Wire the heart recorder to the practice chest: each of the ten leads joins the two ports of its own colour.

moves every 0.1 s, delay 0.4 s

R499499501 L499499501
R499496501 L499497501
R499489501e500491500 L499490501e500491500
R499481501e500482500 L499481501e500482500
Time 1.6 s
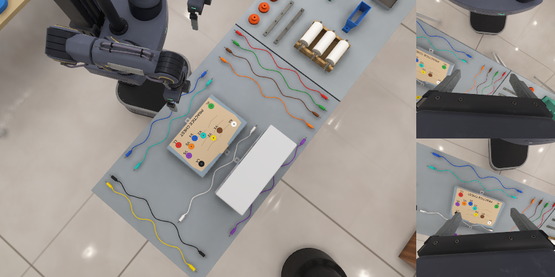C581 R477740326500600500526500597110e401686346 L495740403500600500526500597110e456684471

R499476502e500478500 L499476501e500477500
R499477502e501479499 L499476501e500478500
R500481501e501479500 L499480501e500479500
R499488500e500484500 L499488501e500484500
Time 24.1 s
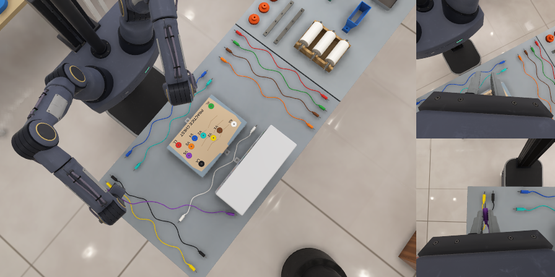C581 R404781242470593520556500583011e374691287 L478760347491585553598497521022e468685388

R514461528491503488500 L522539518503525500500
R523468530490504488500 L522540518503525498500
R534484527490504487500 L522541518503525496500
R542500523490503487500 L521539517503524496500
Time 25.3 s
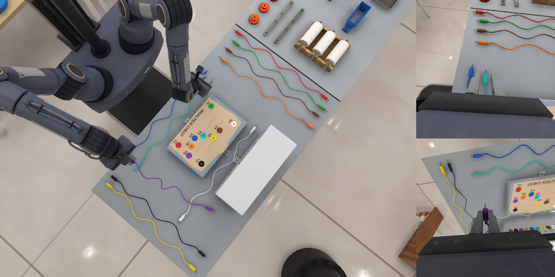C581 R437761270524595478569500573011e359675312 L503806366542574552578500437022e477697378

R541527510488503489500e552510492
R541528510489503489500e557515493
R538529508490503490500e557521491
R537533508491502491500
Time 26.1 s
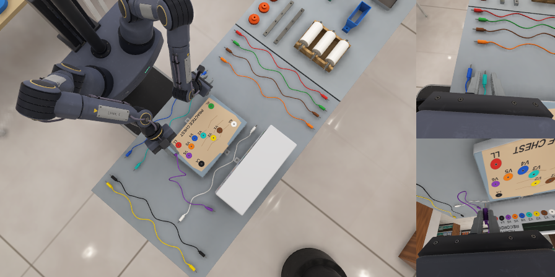C581 R471784277545573449575499566011e393682304 L503807367542574552577500437022e477697378

R499507500
R499502501
R499500501
hold
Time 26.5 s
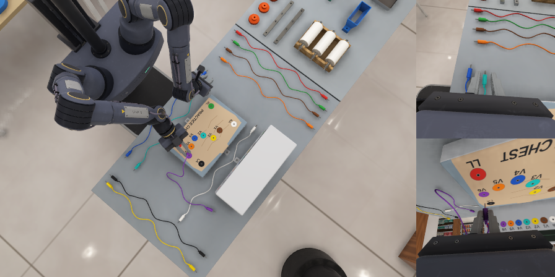C581 R481798279549567444576499565011e409693299 L503807367542574552577500437022e477697379

hold
hold
hold
R499499500 L499499501
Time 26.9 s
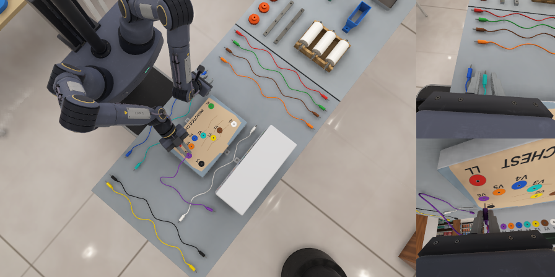C581 R481800279549567444576499565011e411695298 L503807367542574552577500437022e477697379

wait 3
R500504500 L499507501
R499508499 L499516501
R499509499 L500523500
R499508500 L500523500
R500508501 L499517501
R499509501500500501500 L499510501499500500478
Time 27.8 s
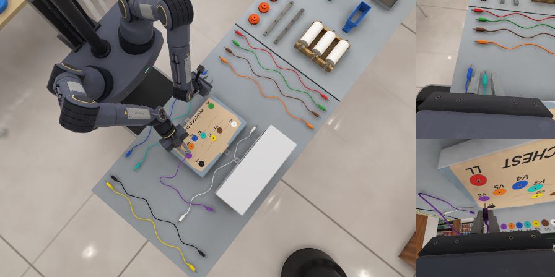C581 R481801278549567444576499566011e411696298 L503809367542574552577500437022e478699377

R499509500
R499510500 L500501500
R499512500
R499513500
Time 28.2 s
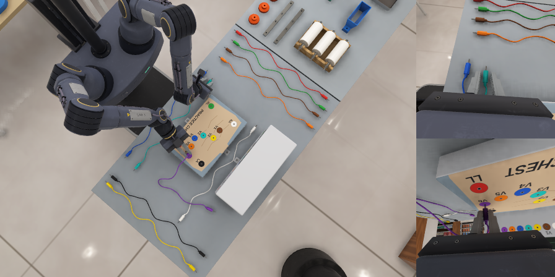C581 R481805278549567444576499565011e413699296 L503817367542574552577500437022e479704372

R499511500
R499510500
R499505500
R499500500e499496504
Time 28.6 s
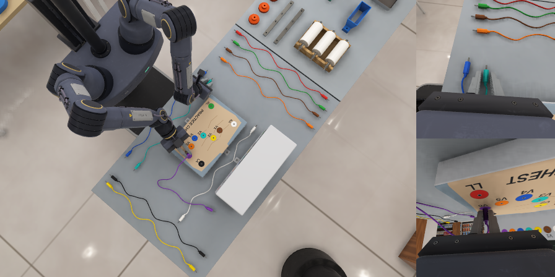C581 R481806278549566443576500565011e415701296 L503818367542575551577500437012e479704372

R499499500
hold
hold
R499499501500500500511
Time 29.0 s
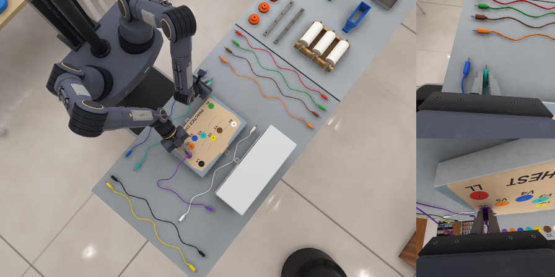C581 R481806278549566443576500565011e415700296 L503818367542575552577500437011e479705372

hold
hold
hold
hold
hold
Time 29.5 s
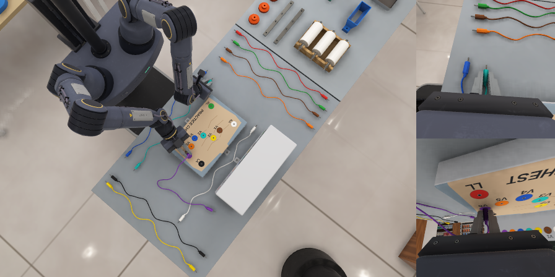C581 R481806278549567444576500566011e414700297 L503818366542575551577500437011e479704372

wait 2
R499499500
hold
R498496502 L499496500
R497491504 L498491500
R493482508501499501500 L493483496497499502500
R488473512502497502500 L485474489493499505500
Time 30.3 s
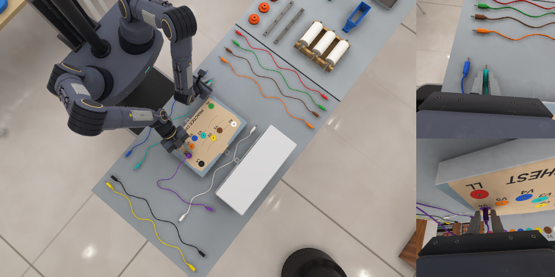C581 R480806278549567444576500566022e414700297 L503818366542575551577500437011e479704372

R484469513505493505500 L476468482489498509500
R481471511508488510500 L469467475484498513500
R481477507510486512500 L467471473482497514500
R484484504509486511500 L471477476484498512500
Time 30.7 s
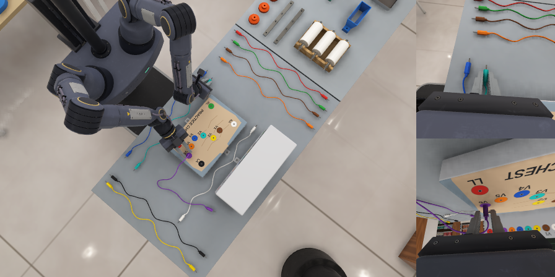C581 R479803280549568445575500566022e412696298 L502814366541576550578500437011e479701375

R487489501508487510500 L475482478487498510500
R486491500507487510500 L476482478487498510500
R483493500507486512500 L474480475485498511500
R479494501507485513500 L473478474484498512500e504494522
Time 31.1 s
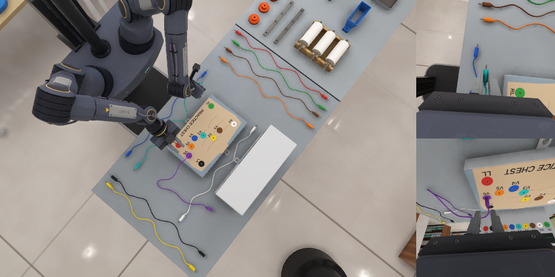C581 R472791284547578459565501576022e396684303 L491801356527590534580499439011e477690388

R476496501507483516500 L476477467482498513500
R474500501507481518500 L484475460479497514500
R473504501506480519500 L496476454478497515500
R472506501505480520500 L510480453478497515500
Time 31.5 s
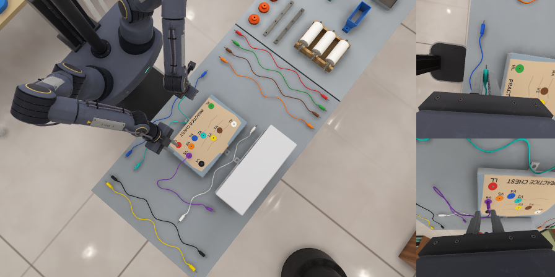C581 R465787284539590479547501588022e382683298 L479792345509599513581500442011e476685400

R472508500503479521500 L523486454478497514500
R473510499502479520500 L533491458478497513500
R473511499500480520500 L537499462478497513500
R474510499498481520500 L537507465478497513500
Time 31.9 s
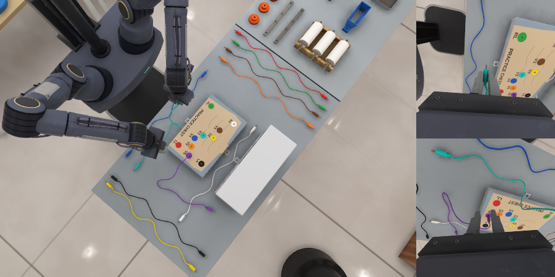C581 R456787284522597494525500597022e378686293 L473783330492599488583500445011e480685405

R474510499496481520500 L532518472480498511500
R474511498495480520500 L524530480483498509500
R474511498494480519500e521510497 L513537488489498506500
R473511498493480519500e521510499 L506539495494499503500
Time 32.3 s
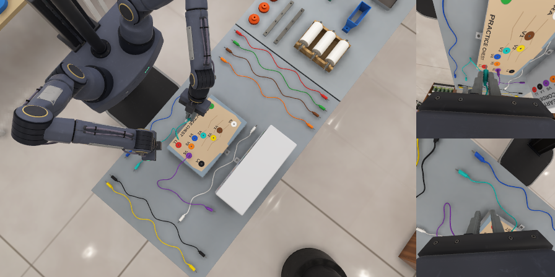C581 R443792283489599499492500600022e384691288 L487780309472584454586501449011e497702408

R473511498491480518500e523509502 L500530499497500501500
R474511499490480518500e525509504 L499519501
R475511499489481517500 L499508501
R474511498488481515500 L499503501
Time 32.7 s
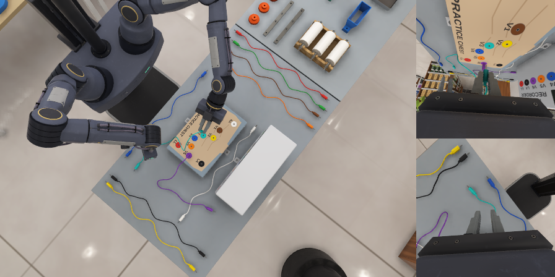C581 R433796282466593488467500594022e391693288 L496790301464570438587501451011e507717409

R474511498488483513500
R475510498491487510500
R479509499494492506500
R485506500
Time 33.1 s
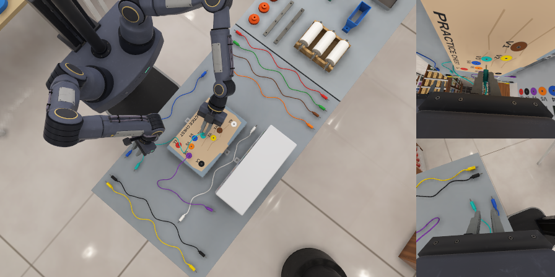C581 R421801281449576460438500579022e403698290 L497800301464568436587500451011e510725409

R492503500
R496501500500500500500
hold
hold
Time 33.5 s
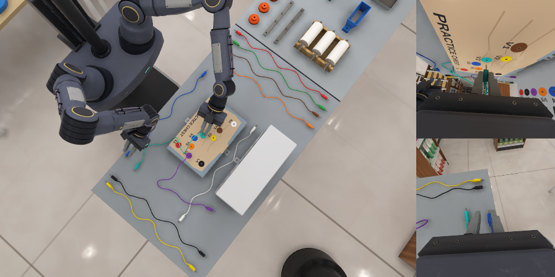C581 R412806281449564443426500567022e409701291 L497800301464568436587500451011e510725408

R499501501 L499500500
R499508501 L499504500
R499516501 L499508500501500500500
R499522501 L499509500
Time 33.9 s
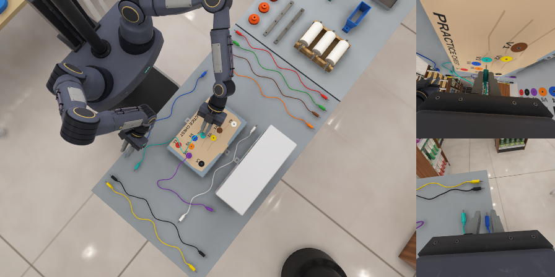C581 R411806281449564443426500567022e409701290 L497800301464568436587500451011e510725408

R499524501 L499508500
R499519501501500500500 L499508501
R499511501501500500478 L500510501
R499504500 L499511500
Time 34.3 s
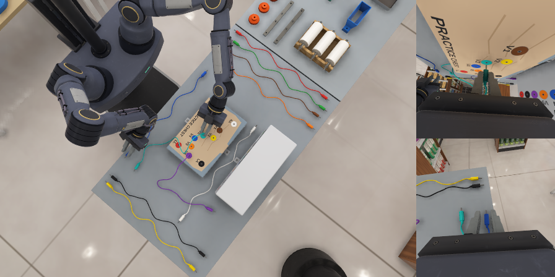C581 R411812281449564443426500567022e413706289 L496803301464568437587501451011e510727407

L499512500
L499514500
L499517500
hold
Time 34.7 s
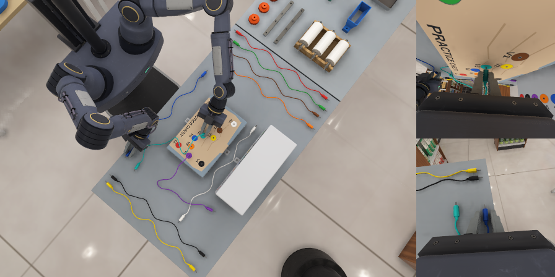C581 R411818281449565443426500567022e416710288 L497805301464568436587501451011e511728407

hold
L499505500
L499500500
L499498500
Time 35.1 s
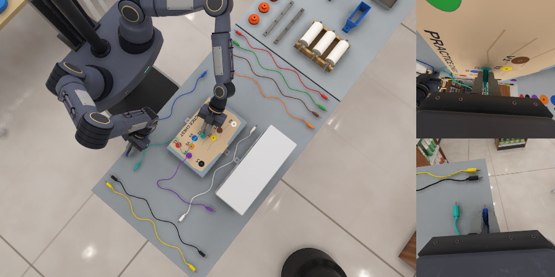C581 R411818281449565443426500567011e416710288 L497807301463567435587501451011e512731408

hold
hold
R500495499e495497497 L498498500500500500511
R501487496501500499500
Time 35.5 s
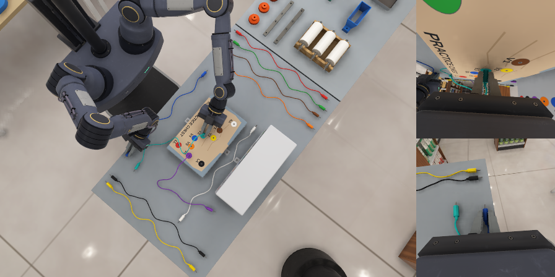C581 R411818281448564444426499567011e416710288 L497807301463568436587501451011e511730407

R503476490504501496500
R507467482507501493500
R512464473510501490500
R516465468513501488500 L500499501
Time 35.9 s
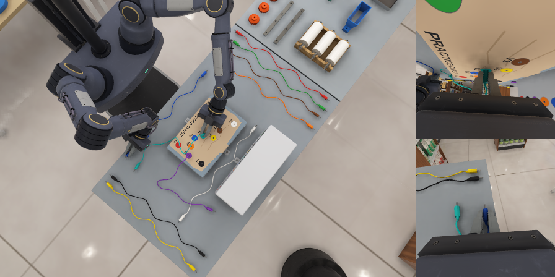C581 R411816281449565444426499567011e415710288 L497807301463568437587501451011e511730407

R519464464515502486500 L502495503
R522464465515502485500 L503488507501499500500
R529466472515501485500 L506476513502498499500
R535468482516501485500 L508467519504496499500
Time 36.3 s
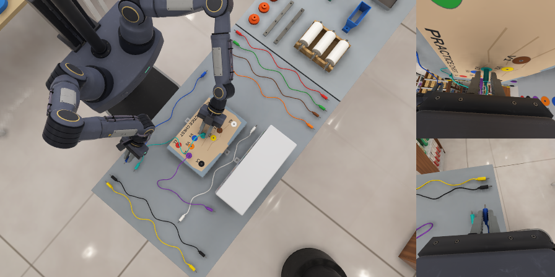C581 R416801270457579455427499568011e393694288 L496806301463568437587501451022e511729407

R543473497516501484500 L510466525509492501500
R548479512517502483500e498508490 L509470529514488505500
R550486526517502483500e502511489 L508476532518486507500
R550491535517502482500 L508483536521485507500
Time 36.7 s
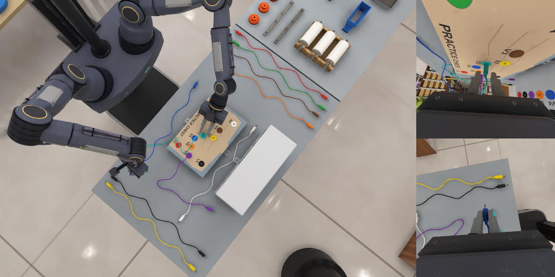C581 R426789258473592473429500570011e380689289 L499799304465570437588501453022e510725410

R550494540517502482500 L508490540523486506500
R549495541517502482500 L508495541524487505500
R548497542517502482500 L508499541525488504500
R548499543517502481500 L508500541526488503500
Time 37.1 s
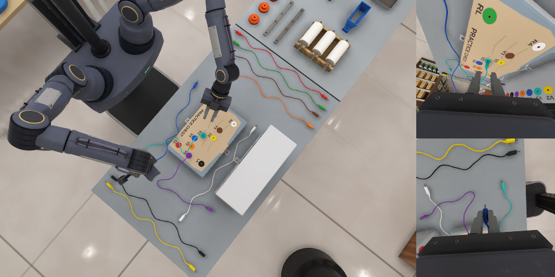C581 R446781264496600497431499572011e378692286 L503788317470580448594516471022e502707415

R546504540517502482500 L508503541526489502500
R543511538516502482500 L508505542527489501500
R535523531514502484500 L508508541527489500500
R524534524512502487500 L508510540526489500500
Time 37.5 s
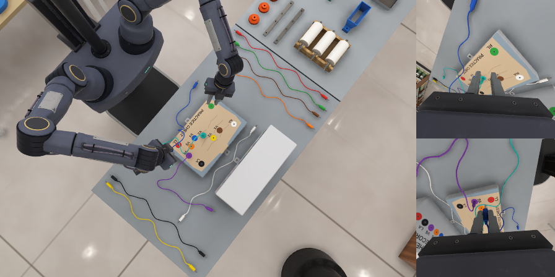C581 R470779283526594524433500574011e381698281 L507786336473593477596528501022e493696413

R512540514507501492500 L507512539525488500500
R504539507503500496500 L507512539524487501500
R500528503 L507514539524486502500
R499516502 L507515539523486503500
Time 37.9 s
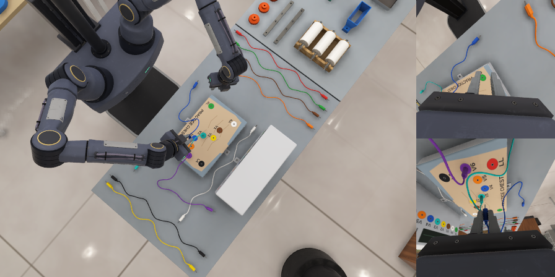C581 R484785295545580539435499576011e385707275 L510788351473596505594525524022e491695409

R499507501500500500500 L507516539522485505500
L507516539520484506500e519528493
L507516538518484508500
L506516537517484509500
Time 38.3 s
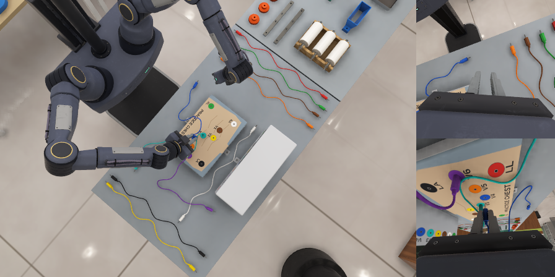C581 R487800297550575543435499576011e388719269 L514795369466587535585512552022e494700401

L505514534513487508500
L505513531509491505500
L504509522505495502500
L502506513
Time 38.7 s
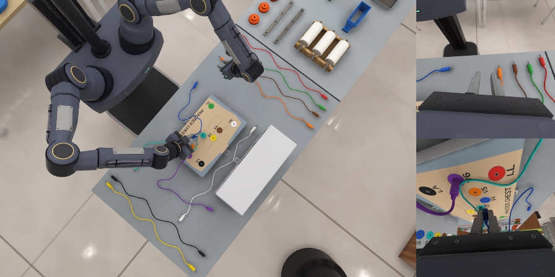C581 R487800297550575543435499576011e388720268 L517802385447571547569504572022e502712399

L500502506
hold
hold
hold
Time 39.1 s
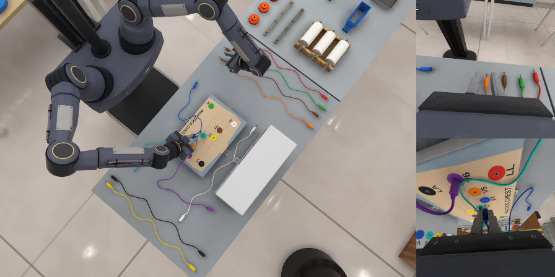C581 R487800297549575543435499576011e388720268 L519806394440564548562500578022e505718401

R499503501 L500507500
R498506502499500499500 L500516500
R499508501 L500523501500501500500
R499508501 L500524501
R499509501 L500517500
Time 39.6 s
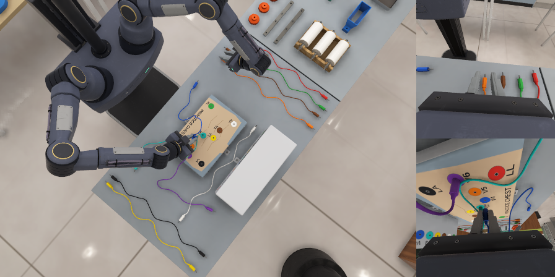C581 R487800297549575543435499576011e388720268 L519806395440564548562500578022e505718401

R499509501 L499510500500500499478
R499512501
R499510501
R499512501
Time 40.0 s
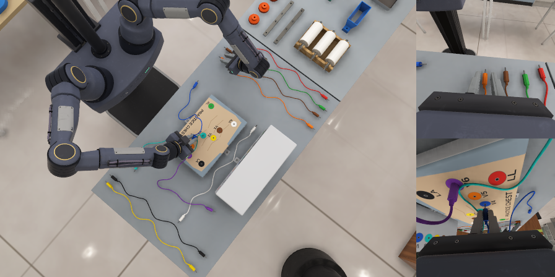C581 R487803298550575543435500576011e388721268 L520815395440564548563500578022e507724399

R499514501
R499512501
R499510501
R499505501
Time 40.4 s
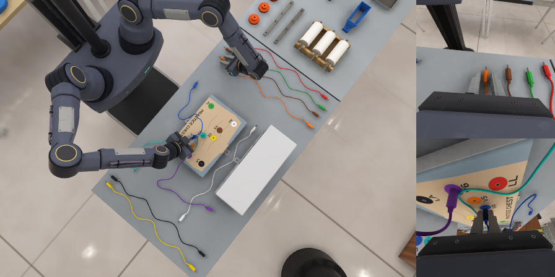C581 R487806297551575543435501576011e389723267 L520818395441564548563499578020e508725399

R499500501
R499499501
L500500501
hold
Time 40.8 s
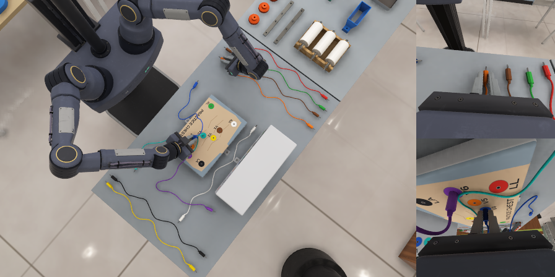C581 R487807297551574543435501576011e388725267 L520818395441564548563499578011e508726399

hold
hold
R499498501500500500511 L498494500
L496487498499500499500
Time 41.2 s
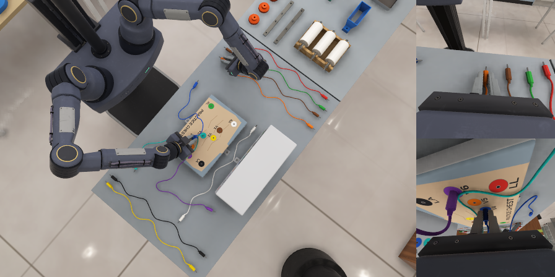C581 R487807298550575543435500576011e389723267 L520818394441564548563500578011e508726399

L490477491497500497500
L483470483495500494500
L476467475493500491500
R499499500500500500511 L471468470491500489500
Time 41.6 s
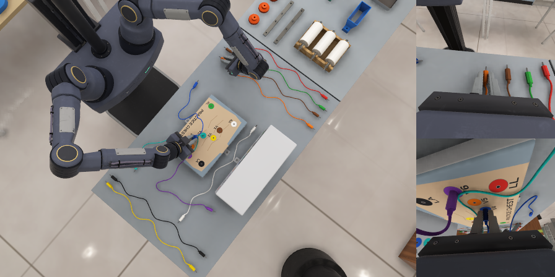C581 R487807298550575543435500576011e389723267 L520816394441565548563499578011e508725399

R497495498 L468470467490500487500
R495487496500500501500 L468472466489500487500
R491475492498499502500e490486503 L468473466489500488500
R488466486496498504500 L468472466489500487500
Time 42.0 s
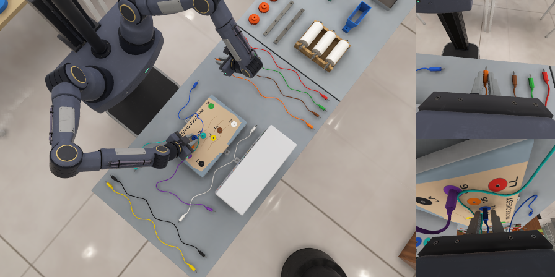C581 R487806298550575543435500576033e389723267 L510803384450576541563499578011e498705402

R487464478492495509500 L467472465489500487500
R489468472487492513500 L467472465489500488500
R492477464484490515500 L468473465489500488500
R494485458481490517500 L468472465489500487500
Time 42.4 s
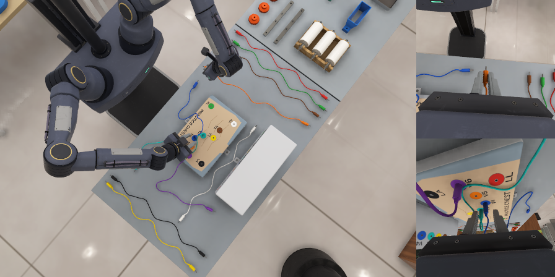C581 R483797294547578541434500575033e385717269 L497791370466590528563499577011e484689406

R495494454480490517500 L467472465489500487500
R495500453480490516500 L468473464489500487500
R495507452479489515500 L471475460489500487500
R496510453478489514500 L476479456489500487500
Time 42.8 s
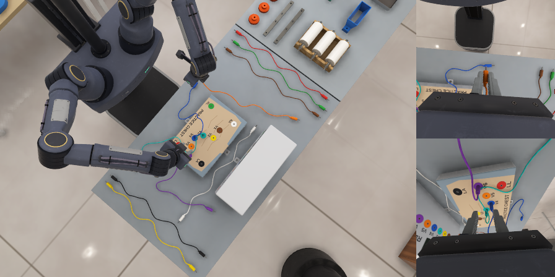C581 R479787279525593528425500566033e391708276 L483779355484598513563500578011e472679410

R496513454477489513500 L484486452489500486500
R496515454476489513500 L492493447488500486500
R496516454476489512500 L503501445488500486500
R496516455476489511500 L512507446488500486500e495509463
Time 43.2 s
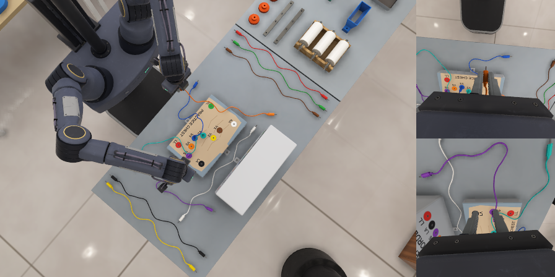C581 R477789259501600501416500554033e404710280 L471769338503600498563500578011e462675409

R496517454475489510500 L518514447488501485500
R497517455475489508500 L521519450488501485500
R497518455475489507500e515518502 L521525454488500485500
R497517456476489507500e514520501 L520530459488500486500
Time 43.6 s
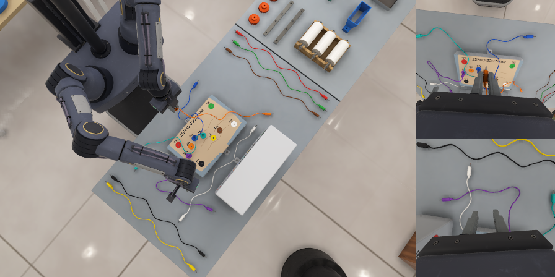C581 R476795240486594468408500540033e413715283 L471769315523596482563500578011e458677396

R497516460480491505500e513522499 L516538468489500488500
R498513467485493503500 L512543479492501490500
R498511477491496502500 L507544490495501493500
R499506487 L504538498497500496500
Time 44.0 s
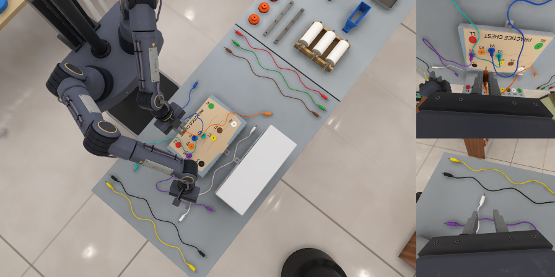C581 R474801223483578439404501528033e418719284 L478777297540586468563499578011e454681383

R500502496499499500500 L502526502
L501516503
L501506502
hold
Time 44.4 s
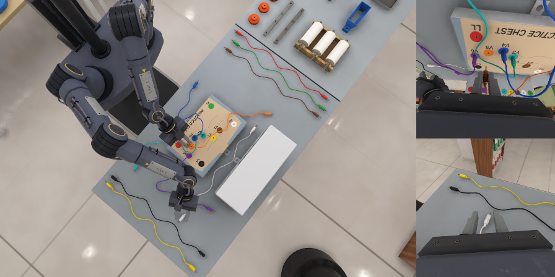C581 R473806209485565425402500520033e422727284 L482796288550577459564500577011e440693363

hold
hold
hold
hold
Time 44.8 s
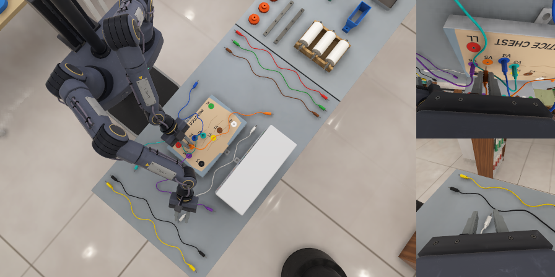C581 R473806209485564425402500519033e422727284 L483801288550576459563500577011e438695361

L500499502
R500499502
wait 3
R499507502 L500503503
R499515502 L501507504
R498522501 L501509503500500501500
R499523501 L500509502
R499517502 L499508502
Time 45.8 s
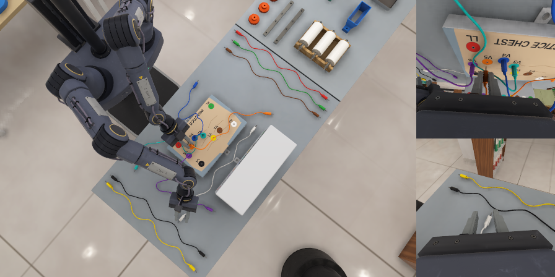C581 R473807209485564425402500519033e422728284 L483801289550576459563500577011e438695360

R500509502500500500467 L499508502
L500509502
L500511502
R500499501 L500512502
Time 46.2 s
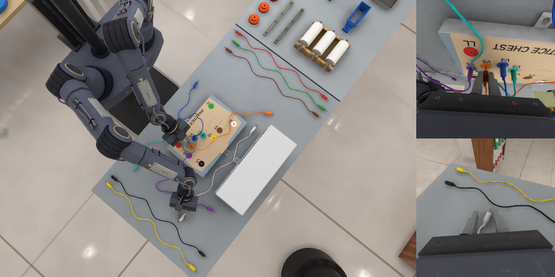C581 R473816209485564425402500519033e424734283 L483804289549577459563500577011e436698358

L500514502
L500511502
L500510502
R500500501 L500505502
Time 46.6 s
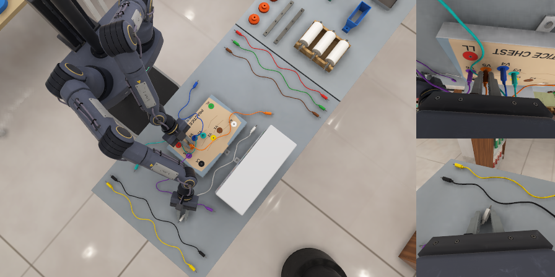C581 R473817209485564425402500520015e425735283 L483806289550576459563500578011e434699357

L500500502
L500499502
R500500501500500500500
L500499502500500500500
